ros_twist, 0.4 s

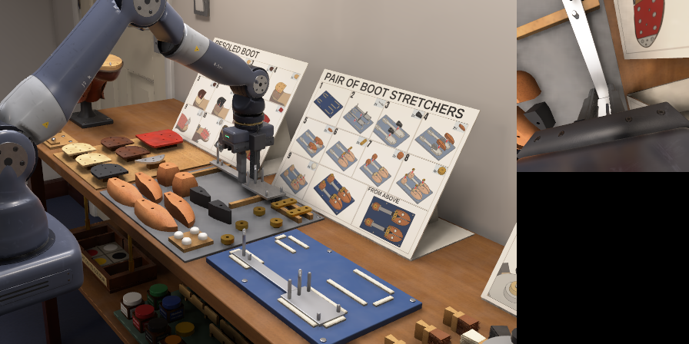R 617 19 25, 0 0 -100, 100 -5 0, 22. Base. Camera -248 -1079 577, 59 72 -36, 78 -63 2

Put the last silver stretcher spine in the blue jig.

twist: {linear: {x: -0.006, y: -0.014, z: 0.024}, angular: {x: 0.00, y: 0.00, z: 0.00}}
gripper: {position: 0.000}
cmd_vel: {linear: {x: 0.000, y: 0.000}, angular: {z: 0.000}}
